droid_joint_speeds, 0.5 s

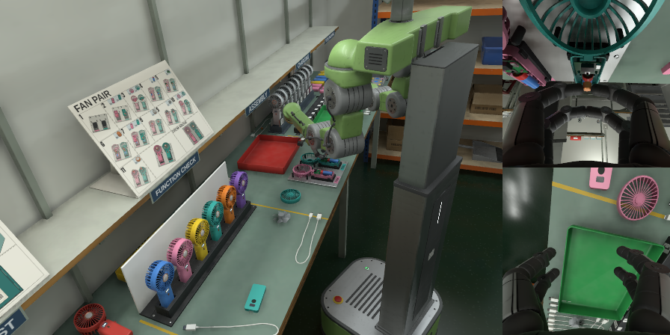R joints 30 1 64 46 122 146 56, 488 -431 118, 0 0 -100, 81 59 0, 90, tips 19 -53 147, 18 54 146, -18 53 146, -18 -53 147. L joints -28 5 57 30 110 -165 -137, 347 -91 69, -64 -23 -73, 34 -94 -1, 8, tips 18 13 131, 18 -11 131, -18 -6 130, -18 7 130. Torso joints 712. Base. Camera -507 1121 913, 65 -56 -51, -70 -71 -10

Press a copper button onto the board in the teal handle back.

[0.00, 0.00, 0.00, 0.00, 0.00, 0.00, 0.00, 0.28, 0.000, 0.000, 0.000, 0.000, 0.000, 0.000, 0.000, 0.000, 0.000, 0.000, 0.000, 0.000, 0.00, 0.02, -0.01, 0.00, 0.00, 0.00, 0.00, 1.00, 0.000, 0.000, 0.000, 0.000, -0.002, 0.002, 0.000, 0.000, 0.000, 0.000, 0.000, 0.000, 0.000, 0.000, 0.000, 0.000]
